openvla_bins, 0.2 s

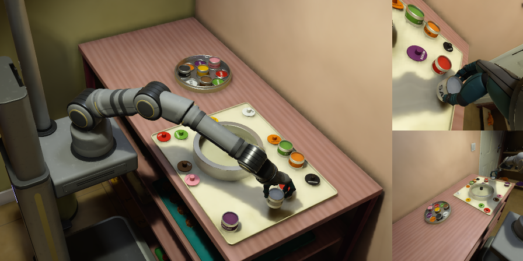R 239 191 1394, -5 74 68, 97 -13 21, 42, tips 15 12 105, 18 66 105, 2 67 105. Base. Camera 1141, 5 -74 -67

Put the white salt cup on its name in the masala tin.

119 94 130 128 125 125 90 126 119 130 128 133 130 128 131 129 128 128 128
